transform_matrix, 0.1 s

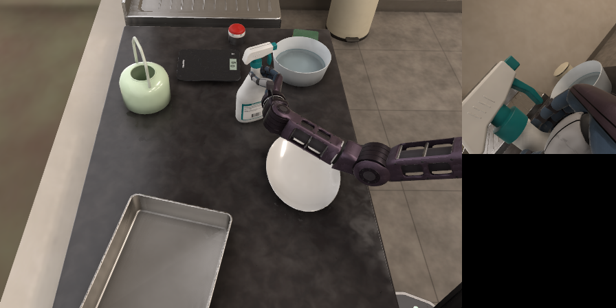R 572 -582 186, 67 -74 -8, -74 -66 -8, 25, tips 13 21 104, 18 57 106, 3 61 105, -10 69 102, -23 71 92. Camera 672 377 996, -2 -63 -78, -100 1 2
matrix: -0.005 -0.744 0.668 0.572 -0.118 -0.663 -0.740 -0.582 0.993 -0.083 -0.085 0.186; gripper: 0.025; thumb: 0.013 0.021 0.104; index: 0.018 0.057 0.106; middle: 0.003 0.061 0.105; ring: -0.010 0.069 0.102; little: -0.023 0.071 0.092

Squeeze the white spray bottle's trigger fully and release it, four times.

matrix: -0.008 -0.741 0.671 0.573 -0.120 -0.666 -0.736 -0.582 0.993 -0.087 -0.084 0.187; gripper: 0.010; thumb: 0.017 0.056 0.087; index: 0.017 0.033 0.096; middle: 0.003 0.052 0.102; ring: -0.010 0.065 0.101; little: -0.023 0.069 0.092
